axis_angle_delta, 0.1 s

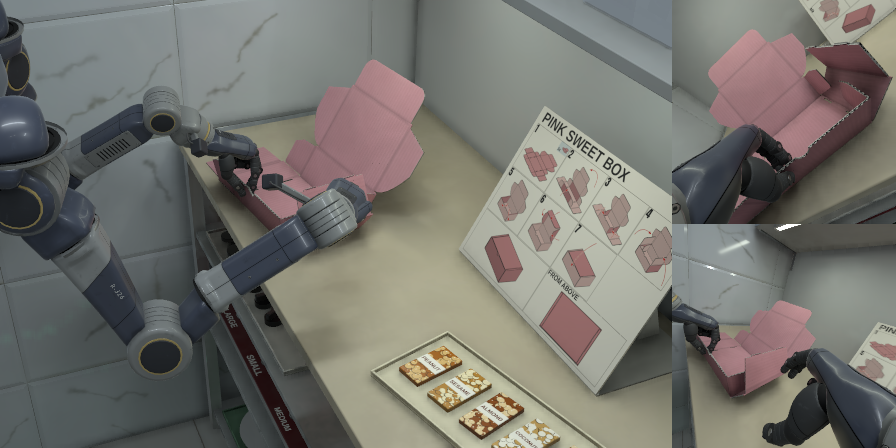R 545 -102 134, -1 54 -84, 75 56 35, 73, tips 15 3 124, 23 91 125, 6 91 125, -10 40 66, -21 39 59. L 493 178 57, 15 1 -99, -99 -4 -15, 0, tips 16 -39 124, 24 -51 125, 6 -49 124, -10 -42 56, -22 -42 51. Base. Camera 45 -1352 984, 32 78 -54, 92 -38 0

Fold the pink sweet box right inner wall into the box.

right position: -1.7 -0.4 -0.1; rotation: -0.13 -0.79 -0.60 2.5; gripper: 7.3; thumb: 0.0 0.0 0.0; index: 0.0 0.0 0.0; middle: 0.0 0.0 0.0; ring: 0.0 0.0 0.0; little: 0.0 0.0 0.0
left position: 0.4 -0.5 0.1; rotation: -0.03 0.84 -0.55 7.3; gripper: 0.0; thumb: 0.5 -4.1 -2.5; index: -0.7 2.2 -1.2; middle: -0.2 1.9 -1.3; ring: 0.0 -0.1 -0.1; little: 0.0 0.0 0.0
base: 0.0 0.0 0.0
